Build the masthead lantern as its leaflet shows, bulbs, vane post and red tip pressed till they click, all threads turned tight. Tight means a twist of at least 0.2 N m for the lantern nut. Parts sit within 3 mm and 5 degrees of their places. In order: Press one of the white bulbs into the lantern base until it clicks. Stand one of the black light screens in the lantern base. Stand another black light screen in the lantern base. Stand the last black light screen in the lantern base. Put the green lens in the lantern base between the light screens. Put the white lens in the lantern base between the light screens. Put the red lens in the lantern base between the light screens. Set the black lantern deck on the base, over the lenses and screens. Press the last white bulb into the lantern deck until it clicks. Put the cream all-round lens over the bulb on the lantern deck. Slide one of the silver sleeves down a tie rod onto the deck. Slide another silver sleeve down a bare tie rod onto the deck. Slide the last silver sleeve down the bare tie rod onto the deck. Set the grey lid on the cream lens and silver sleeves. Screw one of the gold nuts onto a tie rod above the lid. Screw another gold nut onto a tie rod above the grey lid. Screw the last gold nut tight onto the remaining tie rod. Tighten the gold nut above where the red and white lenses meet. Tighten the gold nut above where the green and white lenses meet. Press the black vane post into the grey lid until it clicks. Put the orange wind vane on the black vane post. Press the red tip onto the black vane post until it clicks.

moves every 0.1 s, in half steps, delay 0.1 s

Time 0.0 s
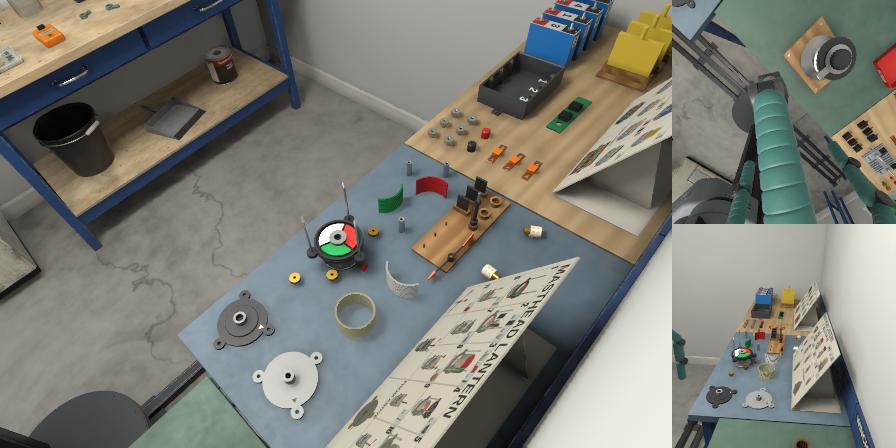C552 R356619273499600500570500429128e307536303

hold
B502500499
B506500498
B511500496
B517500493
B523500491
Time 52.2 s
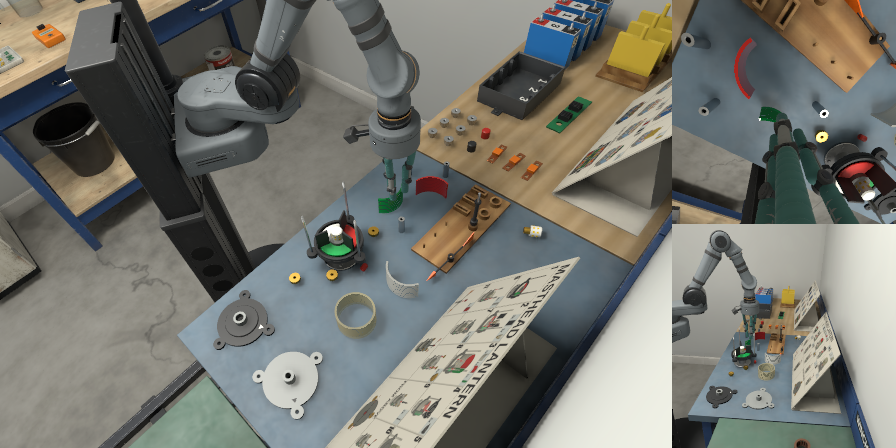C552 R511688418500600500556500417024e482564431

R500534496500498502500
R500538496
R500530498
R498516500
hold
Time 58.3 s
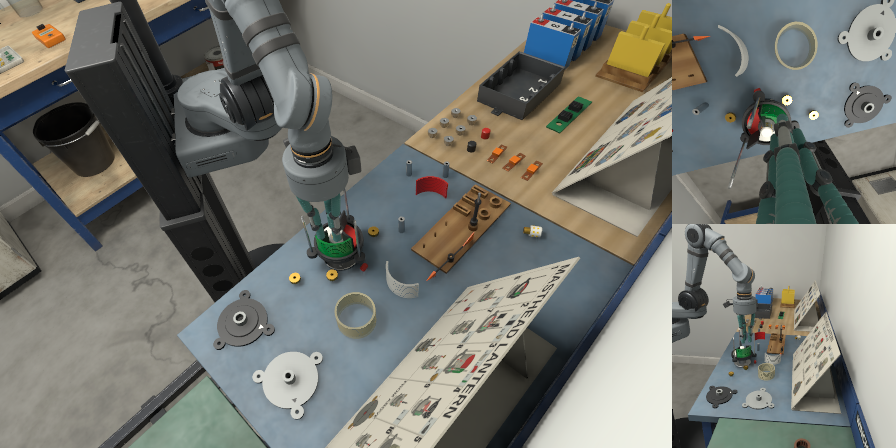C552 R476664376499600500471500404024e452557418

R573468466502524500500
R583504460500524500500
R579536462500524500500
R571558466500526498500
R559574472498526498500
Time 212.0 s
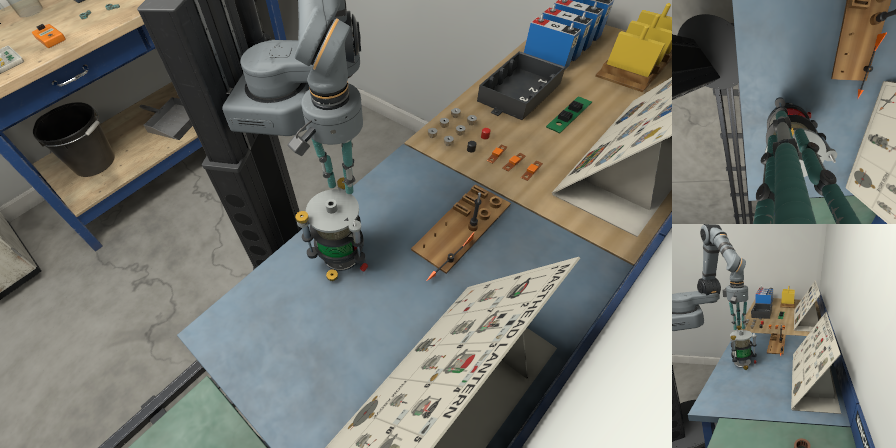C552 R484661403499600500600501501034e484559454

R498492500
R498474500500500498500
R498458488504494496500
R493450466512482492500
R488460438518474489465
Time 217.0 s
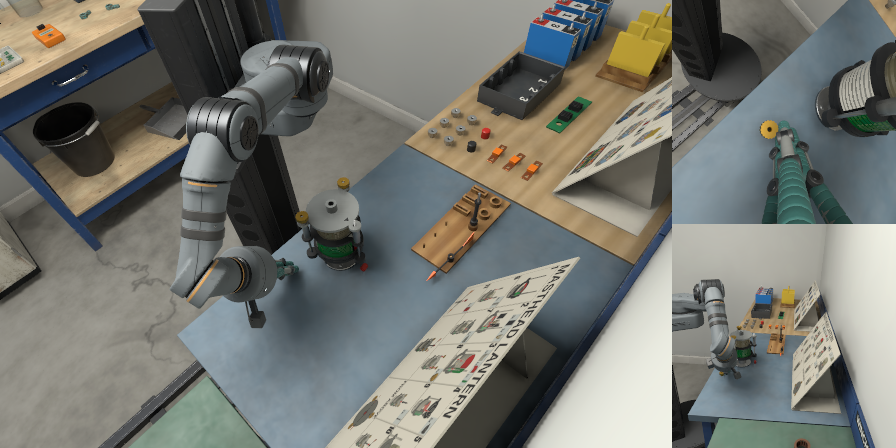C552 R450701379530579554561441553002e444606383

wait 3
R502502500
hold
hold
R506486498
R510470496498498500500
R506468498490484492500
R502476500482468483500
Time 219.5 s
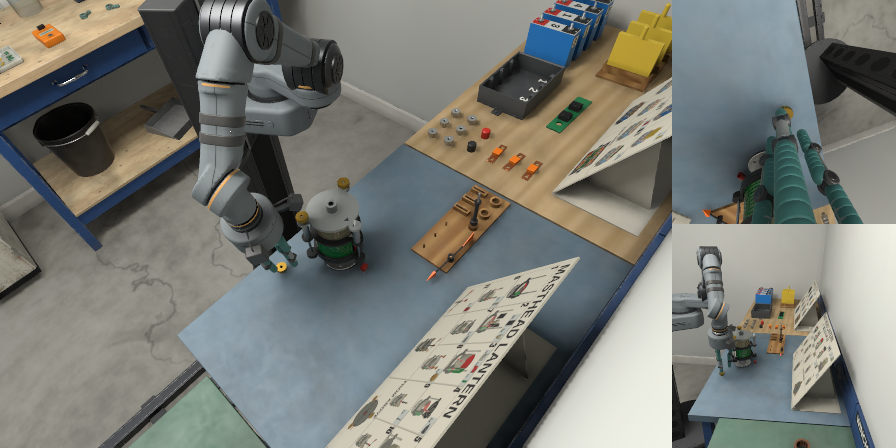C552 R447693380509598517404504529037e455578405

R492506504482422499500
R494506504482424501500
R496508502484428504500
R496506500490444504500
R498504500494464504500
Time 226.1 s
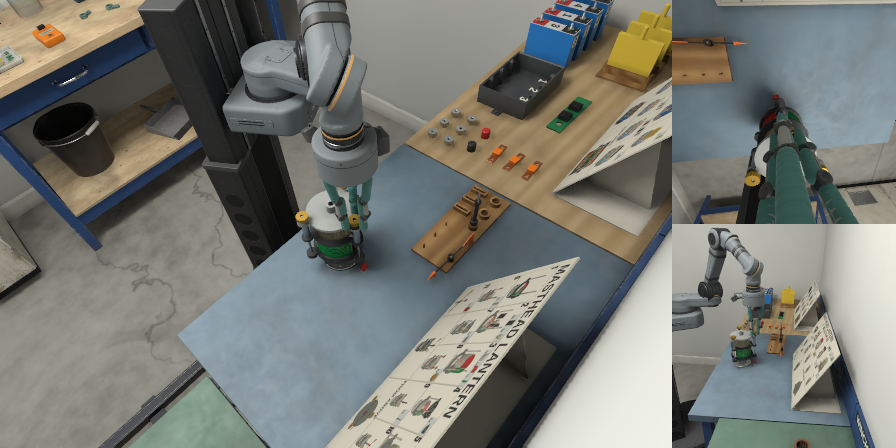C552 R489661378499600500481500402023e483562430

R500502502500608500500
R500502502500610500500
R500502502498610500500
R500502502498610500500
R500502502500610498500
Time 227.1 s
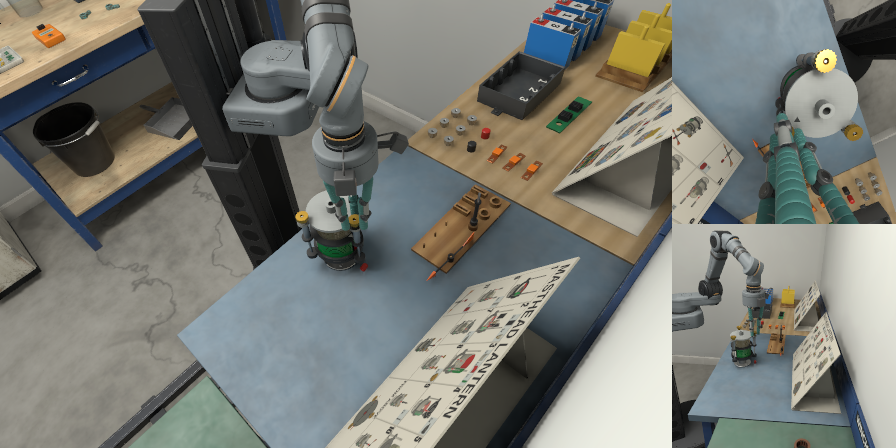C552 R489661378499600500422499562023e485565432

R500502502498610500500
R500502502500608500500
R500502502500610500500
R500502502500608500500
R500502502500608500500
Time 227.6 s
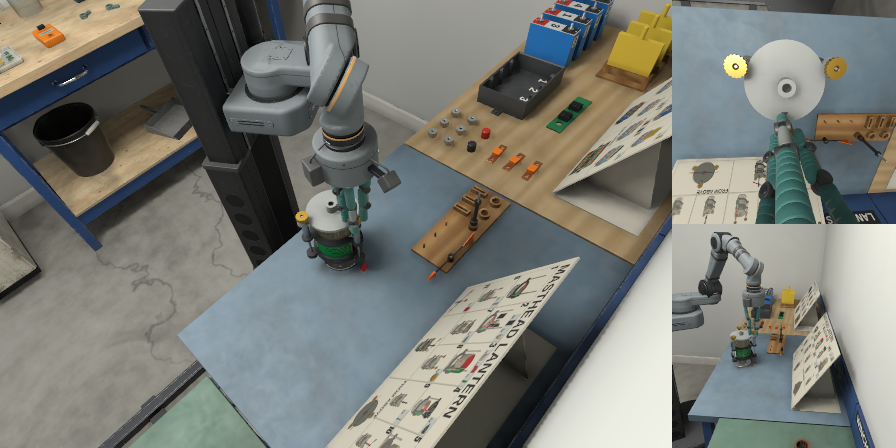C552 R489661378499600500513500599023e486566432

R500502502500610500500
R500502502500610500500
R500502502498610500500
R500502502498610500500
R500500502500602500500
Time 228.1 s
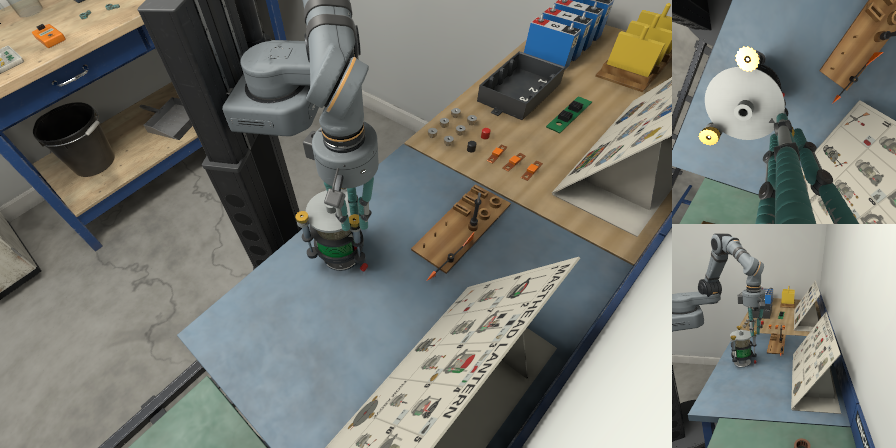C552 R489661378499600500592501540023e486568433

R500500502500562498500
R500500502500522498500
hold
hold
R500500502502452500512
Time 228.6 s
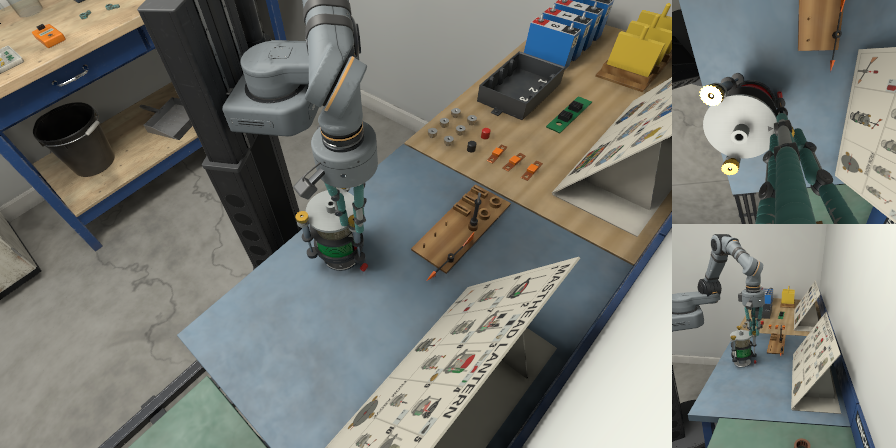C552 R489661378500600500600500493023e486569433

R500500502502404502500e502502498
R500500500500386502500
R500500500500386500500
R500500498500386500500
R500500498500386500500
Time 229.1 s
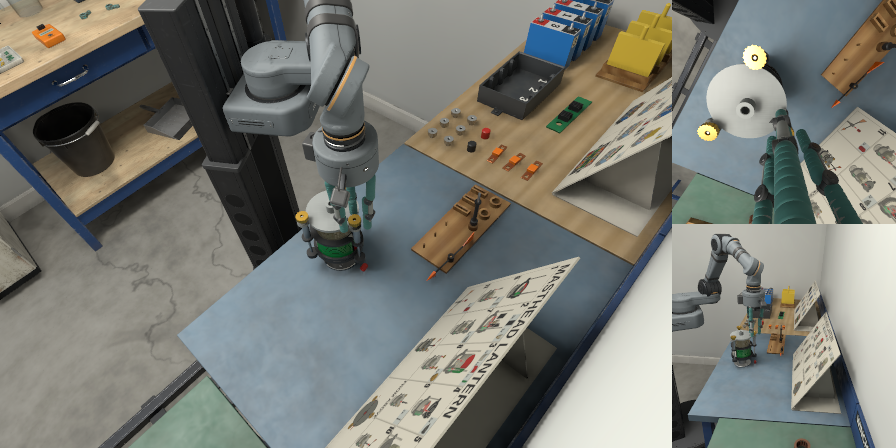C552 R489661378499600500576501565035e486568433

R500500500500386500500
R500500502502386500500
R498500500502386500500
R500500498500386500500
R500500500500386500500
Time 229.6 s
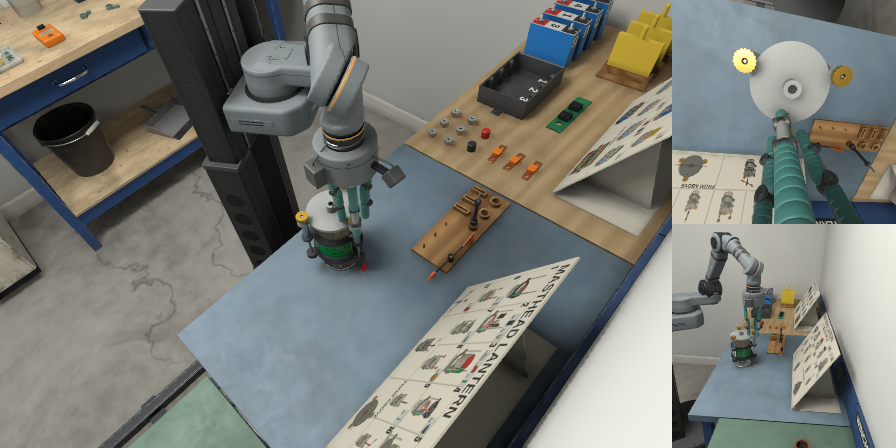C552 R489661378499600500479499598035e486566432

R500500502502386500500
R500500500502386500500
R500500498500386500500
R500500500500386500500
R500500500502386500500
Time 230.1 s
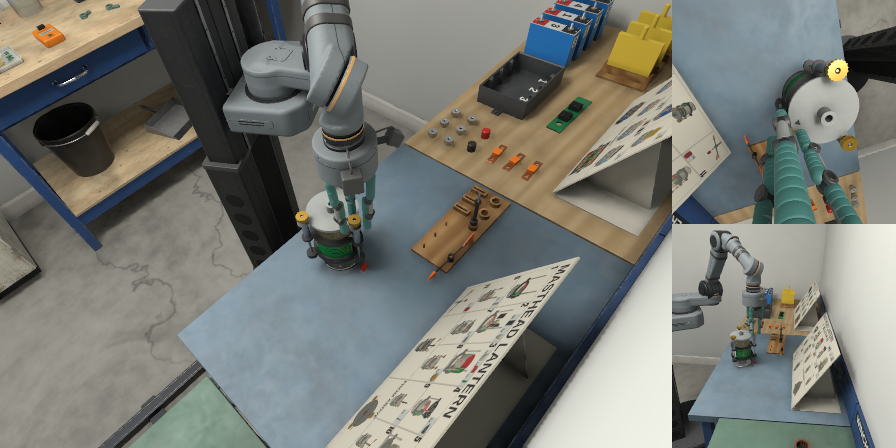C552 R489661378499600500404499527035e485564432

R500500500502386500500
R500500500500386500500
R500500500500386500500
R500500500502386500500e500500498
R500500500502386500500
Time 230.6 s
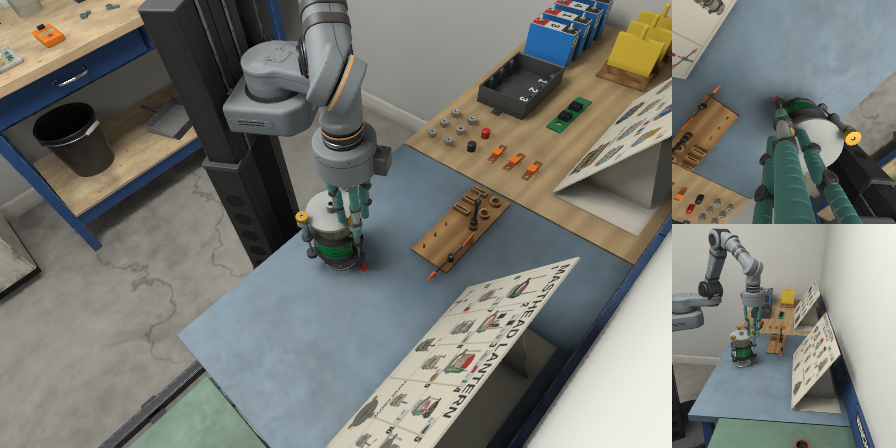C552 R489661378499600499430499428035e483563431

R502500500500386500500
R500500500500386502500
R498500500500386502500
R500500500500386500500
R500500500502386500500
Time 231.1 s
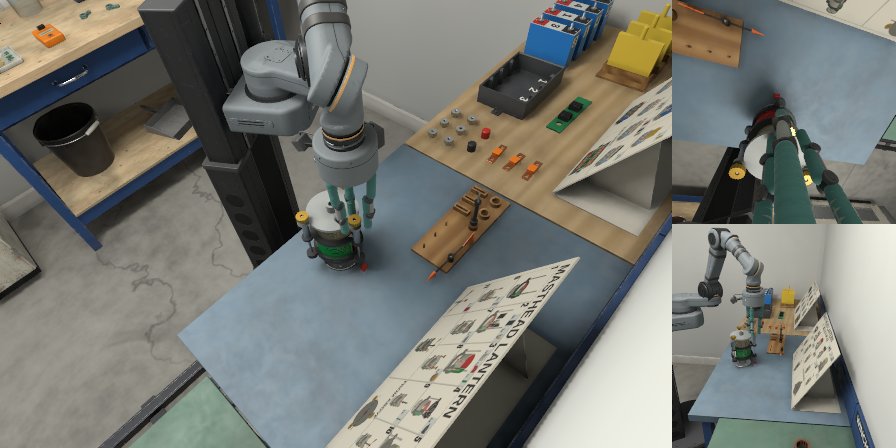C552 R489661378499600500529500404035e482562430

R500500500502386500500
R500500500500402500485
R500500500500480500500
R500500500500566500500
R502500500500608500500
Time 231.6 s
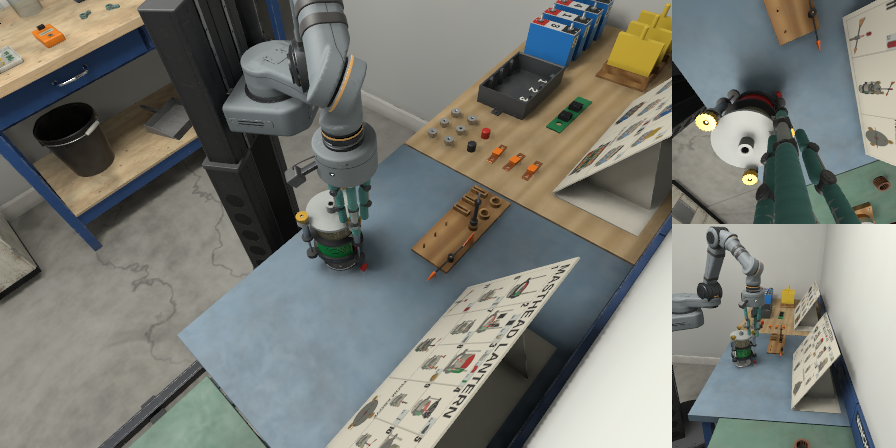C552 R488661378499600500588501453027e480561429

R500500502500616500500
R500500502500614498500
R500500502498614500500
R500500502500614500500
R500500502500616500500
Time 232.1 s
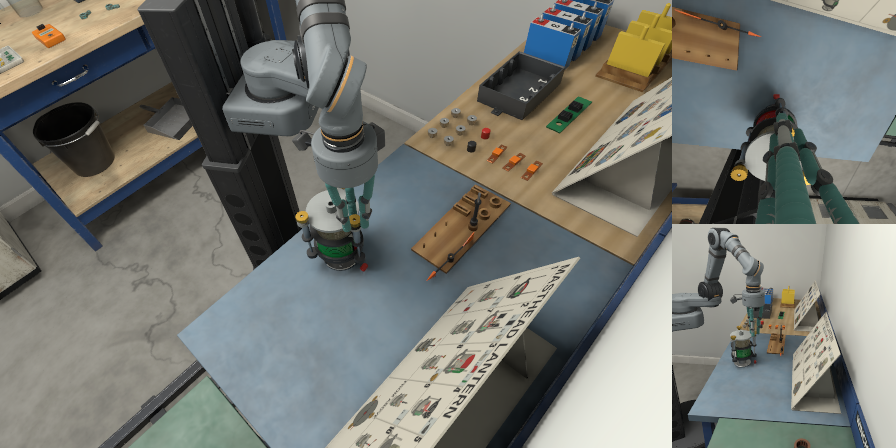C552 R489661378499600500504500400023e482562430

R500500502500614500500
R500500502498614500500
R500500502498614500500
R500500502500614498500
R500500502500614498500
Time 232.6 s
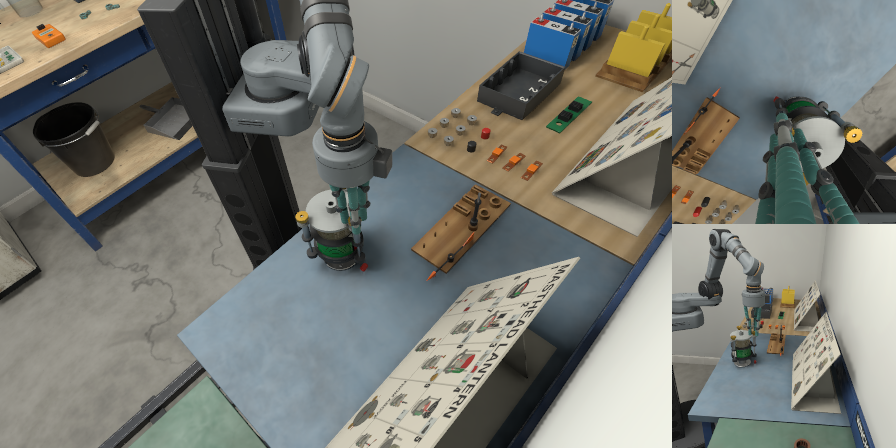C552 R489661378498600500414499449023e484563431

R500500502498614500500
R500500502498614500500
R500500502500614500500
R500500502500614500500
R500500502500614500500
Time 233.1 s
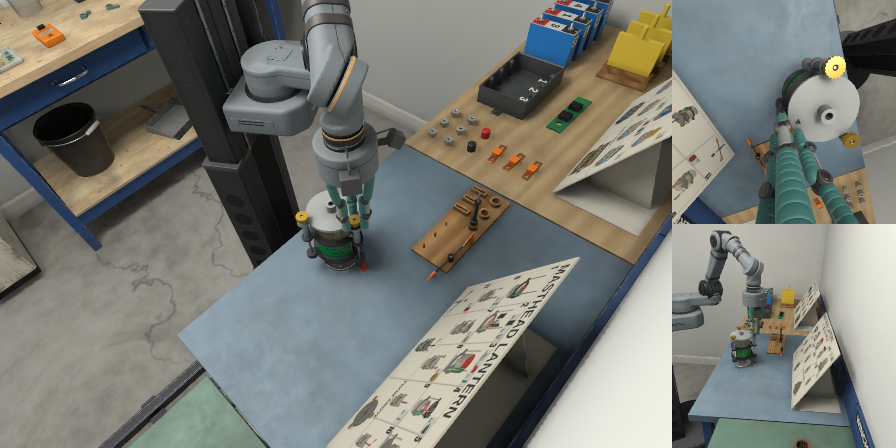C552 R489661378499600500414499552023e485565431

R500500502498614500500
R500500502498614500500
R500500502498614500500
R500500502500614500500
R500500502500614500500
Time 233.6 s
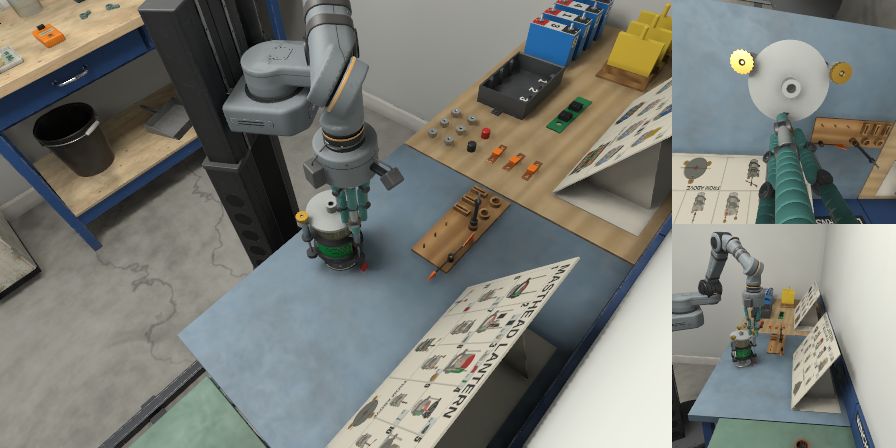C552 R489661378499600500505500600023e486566432

R500500502500614498500
R500500502498614498500
R500500502500616500500e504514506
R500500502500614500500
R500500502500606500500
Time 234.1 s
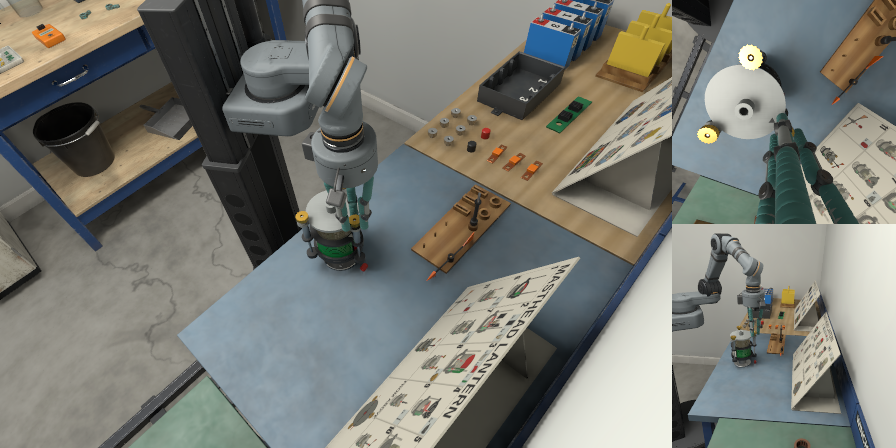C552 R489661378499600500590500543023e486569433

R500500502500566500500
R500500502500524500500
hold
hold
R500500502500452500512
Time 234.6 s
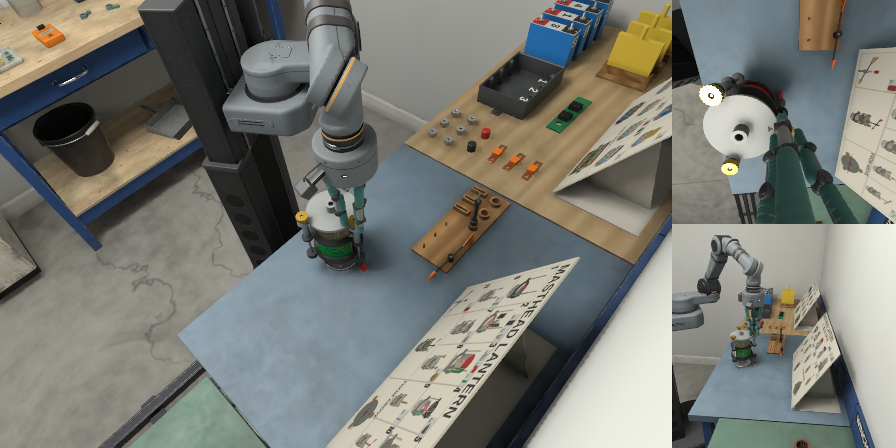C552 R489661378499600500600501493023e487570434

R500500502502404500500
R500500502502386500500
R500498498500386500500
R500498498500386500500
R498500500500388500500
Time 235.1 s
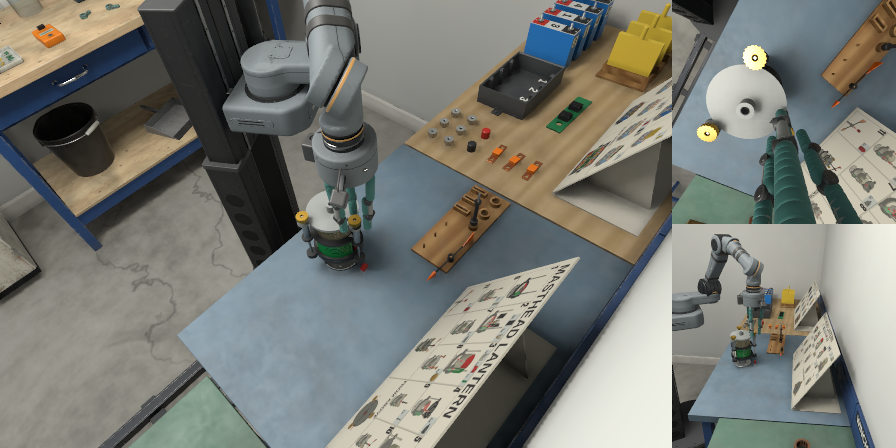C552 R489661378499600501576500565035e486568433

R498502500500388500500
R500500498500386500500
R502498500500386500500
R500500500500386500500
R500500500500388500500
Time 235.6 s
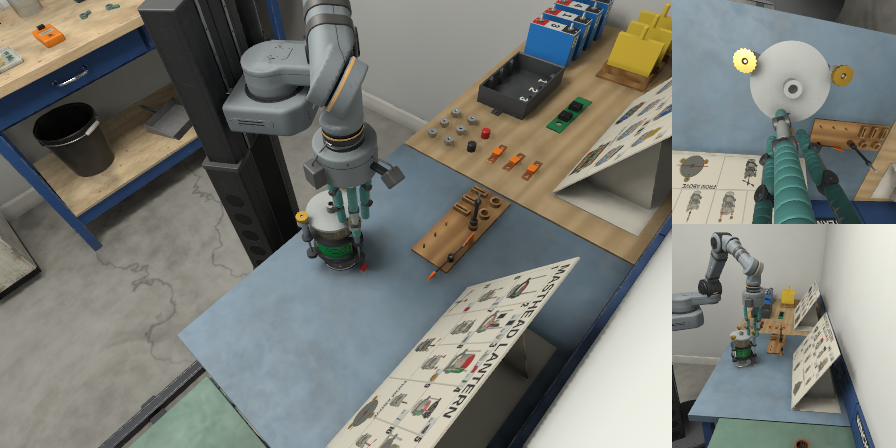C552 R489661378499600500480500598035e486566432

R500500500500388500500
R500500500502388500500
R500500500502386500500
R500500500500386500500
R500500500500386500500
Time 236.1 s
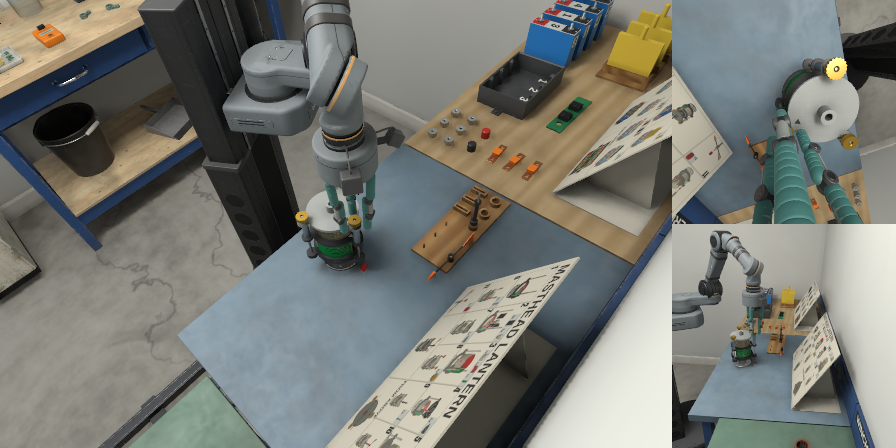C552 R489661378499600500404499529035e485565432

R500500500500386502500
R500500498500388502500
R500500500502388500500
R500500500502388500500
R500500500502386500500
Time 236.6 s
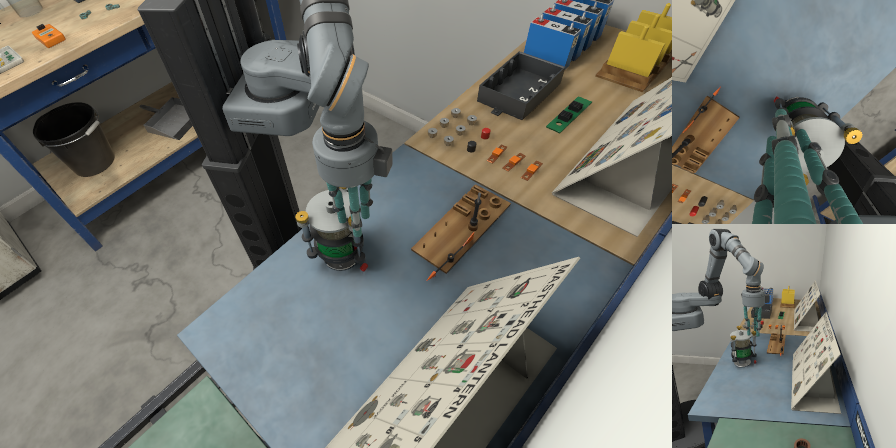C552 R489661378499600500428499431035e484563431

R500500500502386500500
R500500500500388500500
R500500500500388500500
R500500502500388500500e498500498
R500500500502386500500
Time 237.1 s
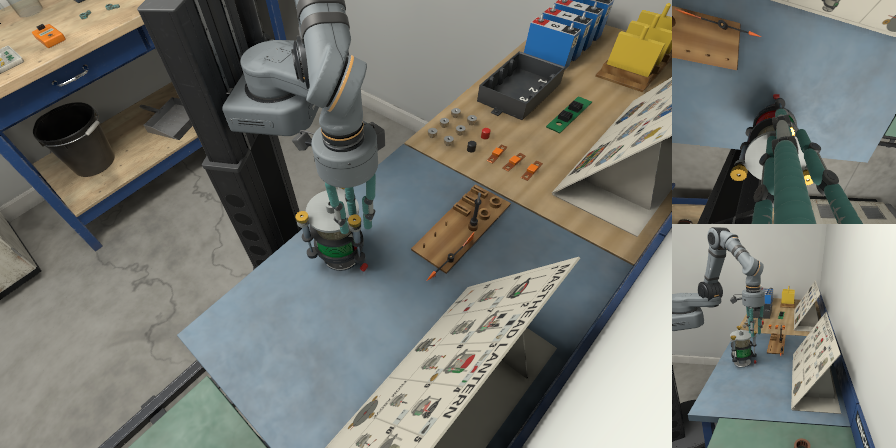C552 R489661378499600500526500403035e481561430

R500500500500386502500
R500500500500402500485
R500500500500482500500
R500500500500568500500
R500500500500606500500
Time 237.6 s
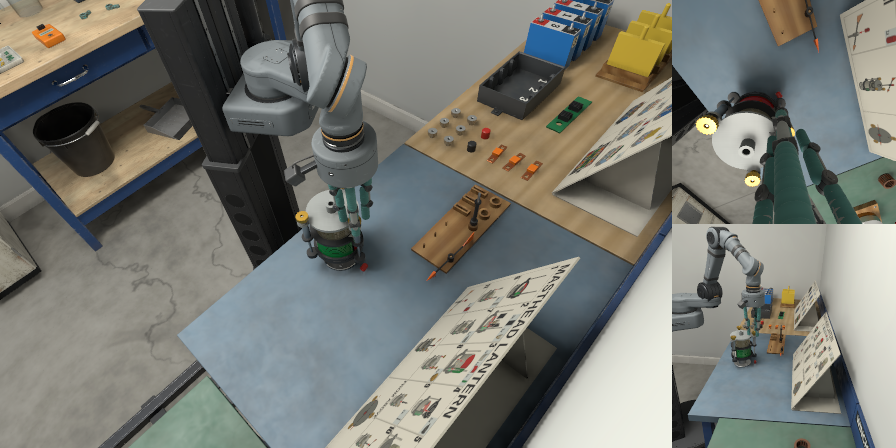C552 R489661378499600500586501449031e480561429

R500500500500614500500
R500500502500614500500
R500500502498614500496
R500500502498614500500
R500500500500614498500
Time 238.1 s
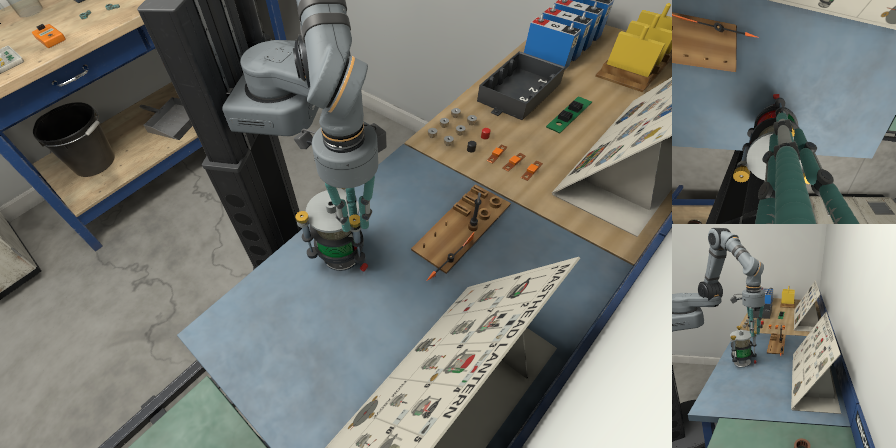C552 R489661378499600500500500400024e482562430

R500498500500614498500
R500498500500614500500
R500498502498614500500
R500498502498614500500
R500498502498614500500
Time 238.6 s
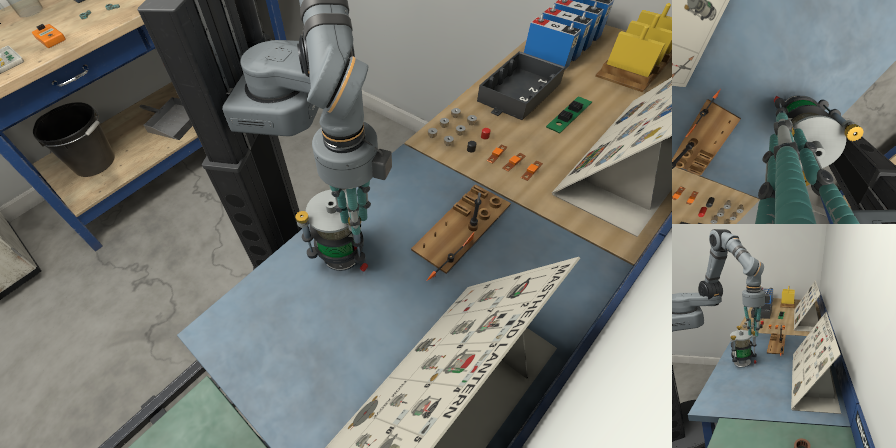C552 R489661378499600500412499452024e484563431

R500498502500612500500
R500498502500614498500
R500498502498614498500
R500498502498614500500
R500498502500614500500
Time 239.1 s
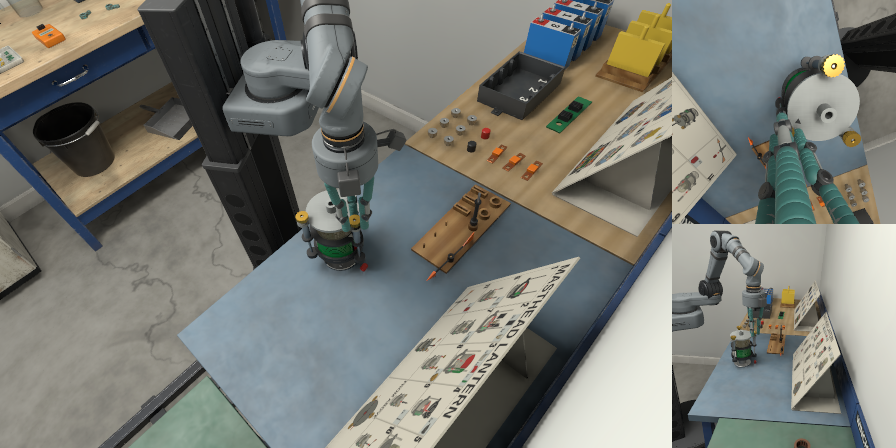C552 R489661378499600500416499554024e485565432

R500498502500612500500
R500498502500612500500
R500498502500614500500
R500498502500614500500
R500498502500614500500
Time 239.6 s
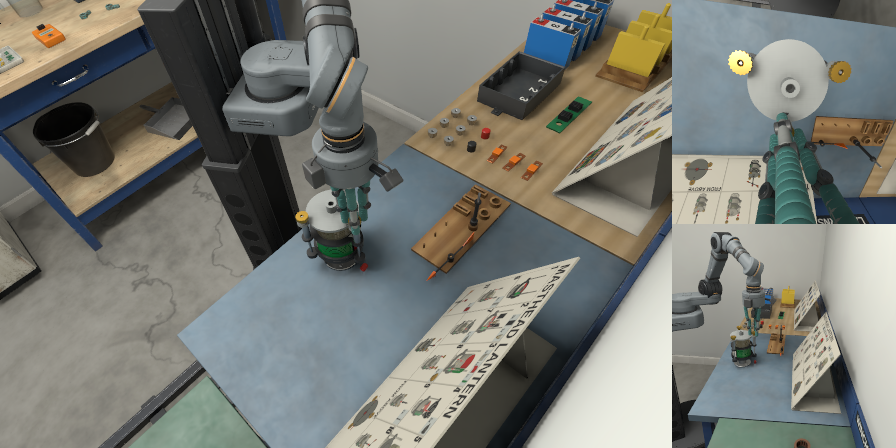C552 R489661378499600500506500600024e486566432

R500498502498614500500
R500498502498614500500
R500498502500614500500e504514506
R500498502500614500500
R500498502500606500500
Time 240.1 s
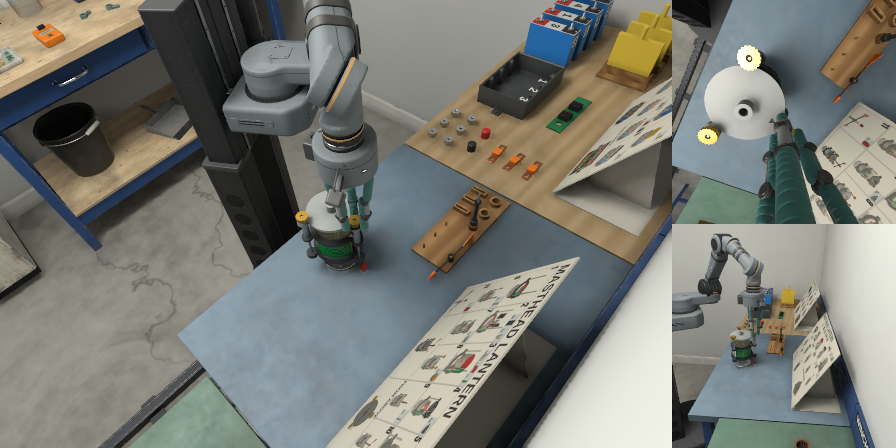C552 R489661377499600500591501542024e486569433

R500498502500566500500
hold
hold
R500498502500500500500
hold
R500498502500492500511
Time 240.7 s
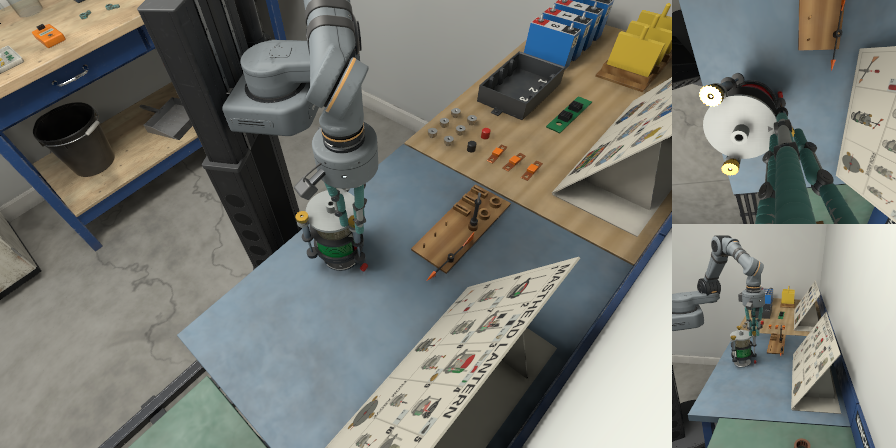C552 R489661378499600500600501492024e487570433

R500498502500452500500
R500500500500408500500
R500502500500388500500
R500500500502386500500
R500498500502388500500
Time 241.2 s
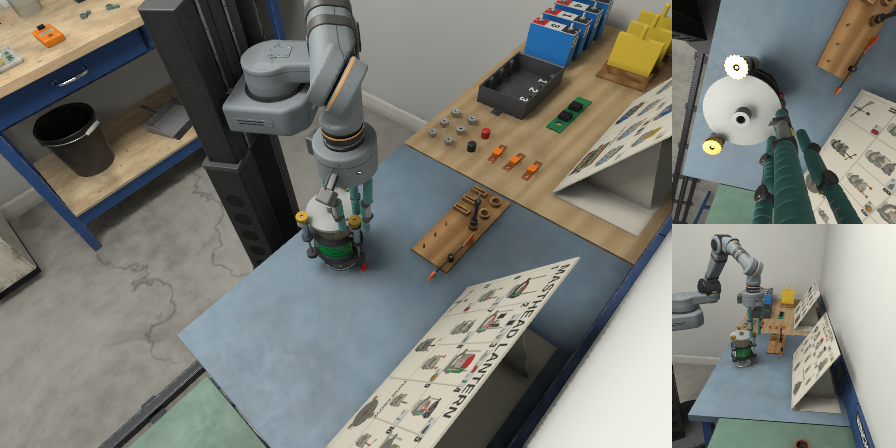C552 R489661378499600500588501547035e486569433

R500500500500388500500
R500502500500386500500
R500500500500386500500
R498498498500386500500
R500500500500386500500
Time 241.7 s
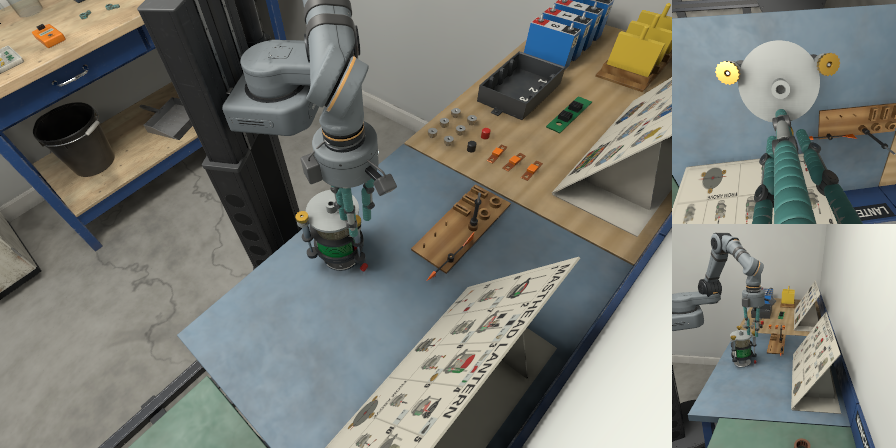C552 R489661378499600500502500600035e486567433

R500500500500386500500
R500500500500386500500
R500500500502388500500
R500500500502386502500
R500500500500386500500
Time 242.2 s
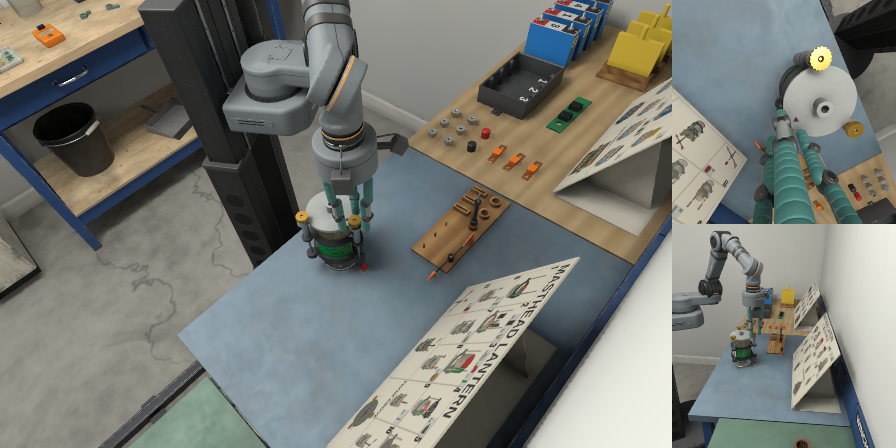C552 R489661378499600500413499550035e485565432

R500500500500386500500
R500500500502388500500
R500500498502388500500
R500500500500386500500
R500500500500386500500
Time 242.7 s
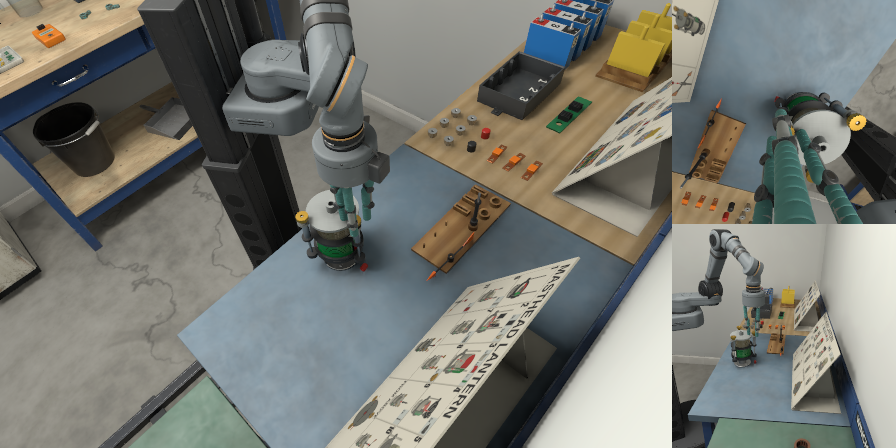C552 R489661378499600500415499448035e484563431

R500500502500386500500
R500500500502388500500
R500500500502386502500
R500500498500386502500
R500500500500388500500e496500500
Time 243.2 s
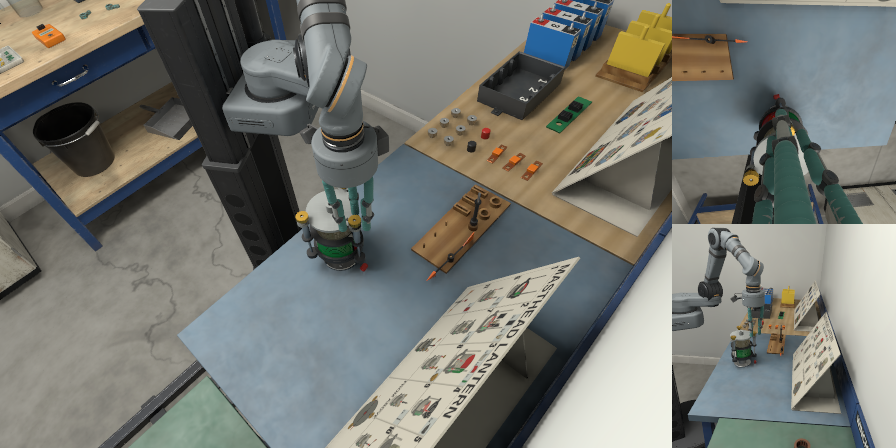C552 R489661378499600500505500400035e482562430

R500500500502386500500
R500500500502386500500
R500500500500402500485
R500500500500482500500
R500498502500568500500
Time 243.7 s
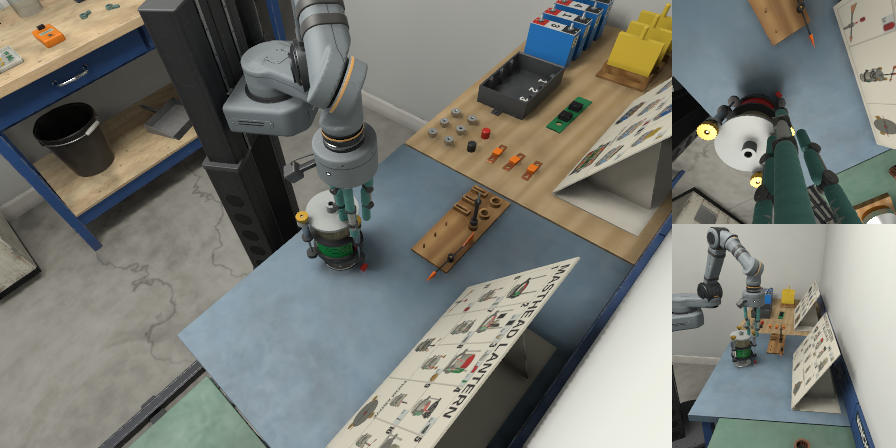C552 R489661378499600500588501452035e480561429

R502500500500608500500
R500500500500614500500
R500500502498614498500
R500500502498614500500
R500500502500614500500
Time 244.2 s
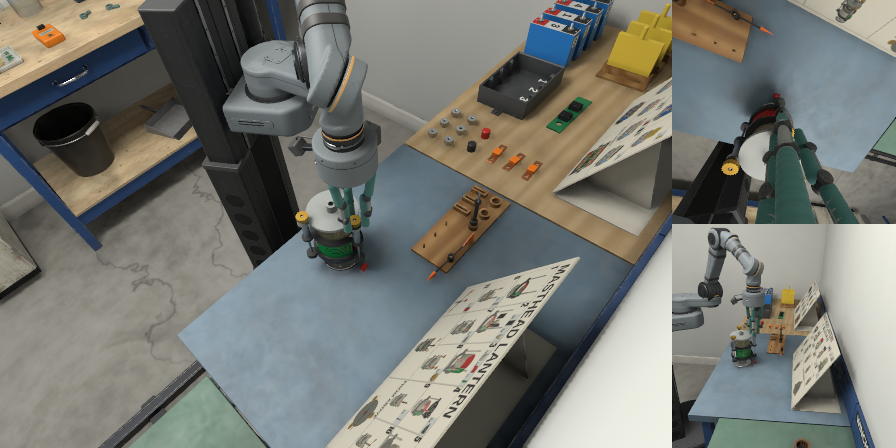C552 R489661378499600500521500402024e482562430

R500500502500614500500
R500500502500614498500
R500500502500614498500
R500500502500612500500
R500500502500612500500
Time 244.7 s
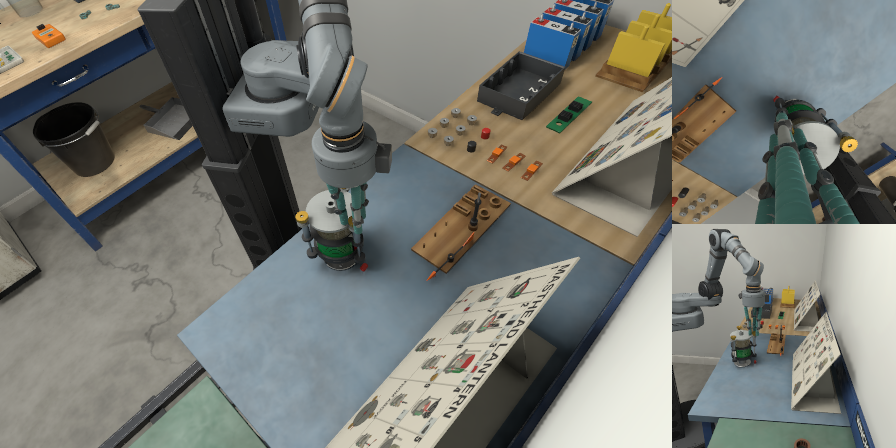C552 R489661378499600500424499435024e484563431

R500500502498614500500
R500500502498614500500
R500500502500612500500
R500500502500614500500
R500500502498614500500
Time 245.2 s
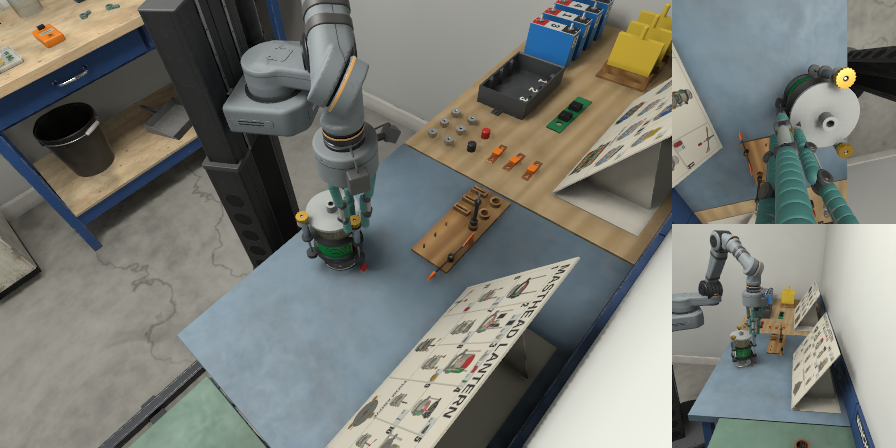C552 R489661378499600500406499535024e485565431

R500500502498614500500
R500500502500614498500
R500500502500614498500
R500500502500614500500
R500500502500614500500
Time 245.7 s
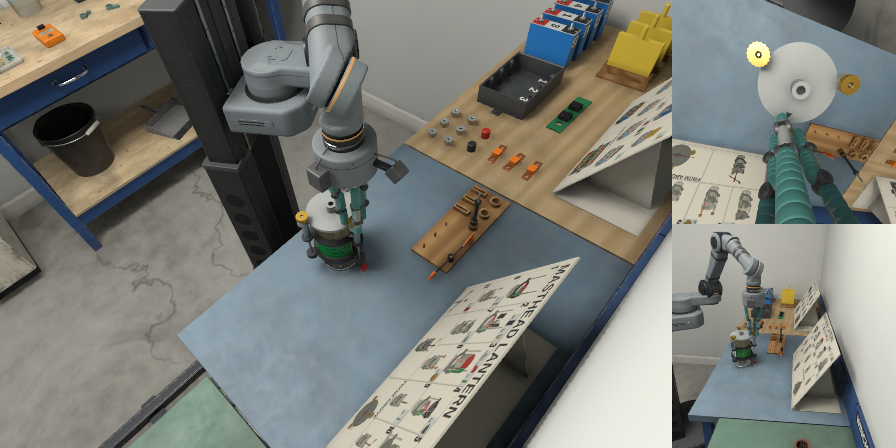C552 R489661378499600500486500599024e486566432

R500500502500614500500
R500500502500614500500
R500500502498612500500
R500500502498614500500
R500500502500614500500
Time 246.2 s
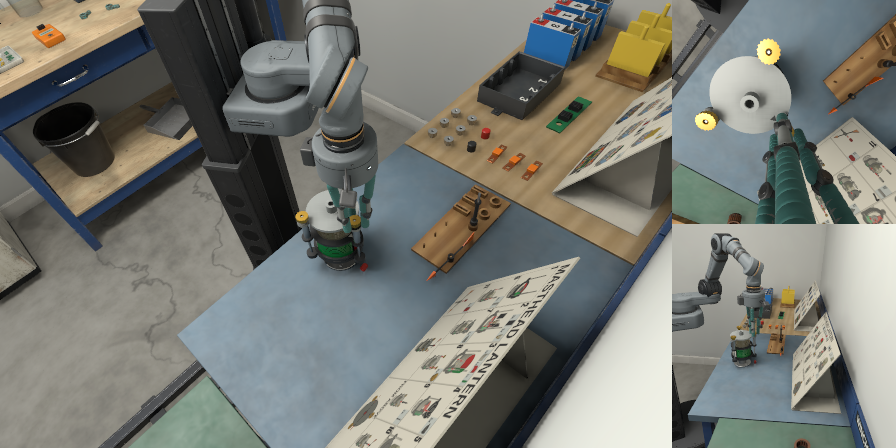C552 R489661378499600500580501560024e486568433

R500500502500606500500e504514504
R500500502500566500500
hold
hold
hold
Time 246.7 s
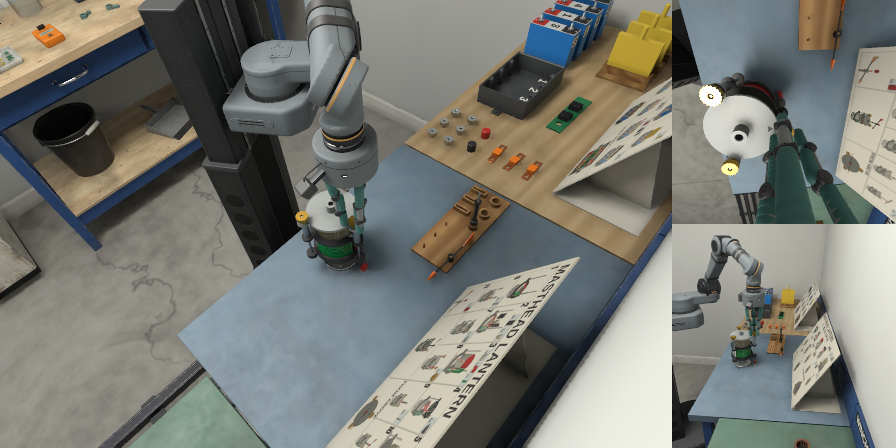C552 R489661378499600500600501492024e487570433

R500500502500452500511
R500500502502406500500
R498500502502388500500
R500500498500386500500
R500498498500386500500
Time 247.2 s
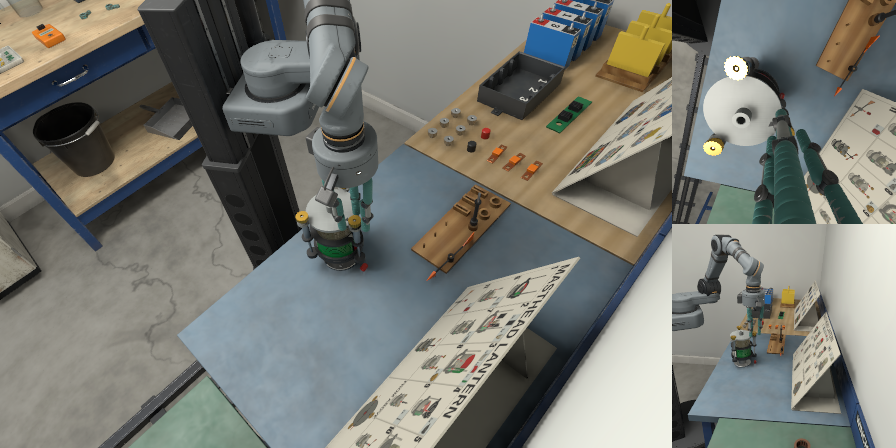C552 R489661378499600501589501546035e486569433

R500498500500386500500
R500500500500388500500
R500500500500388500500
R500500500500386500500
R500500500502386500500
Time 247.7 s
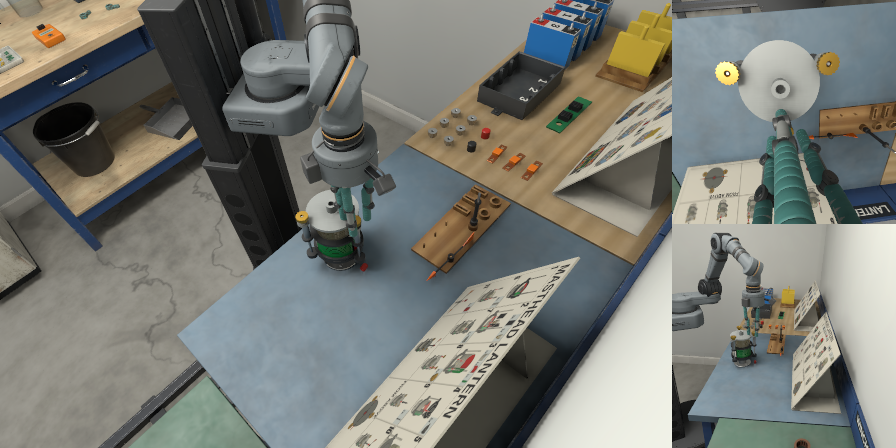C552 R489661378499600500503500600035e486567433

R500500500502388502500
R500500498500388500500
R500500500500386500500
R500500500500388500500
R500500500502388500500
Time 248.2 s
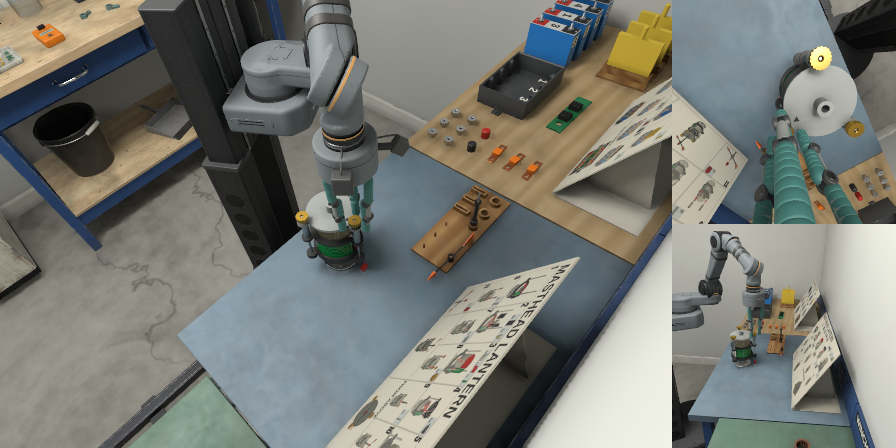C552 R489661378499600500414499550035e485565432

R500500500502386500500
R500500500502386500500
R500500500500388500500
R500500500500388500500
R500500500500388500500
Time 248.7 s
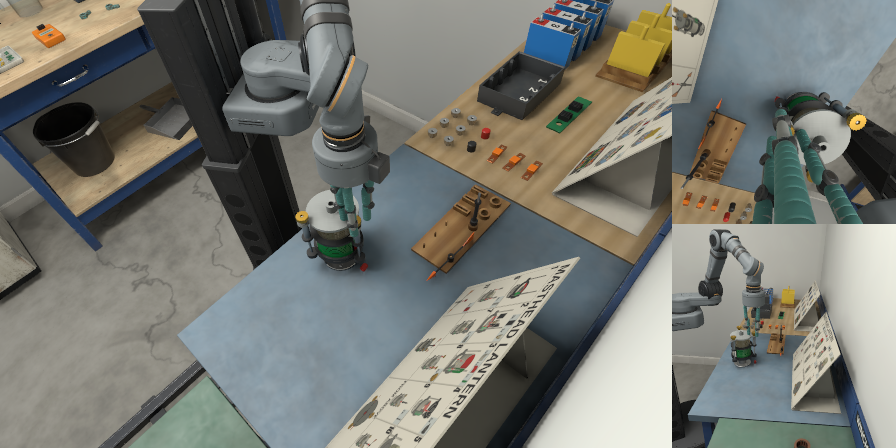C552 R489661378499600500414499449035e484563431

R500500500502386500500
R500500500502386500500
R500500500500388500500
R500500500500388500500
R500500500500388502500e498500498
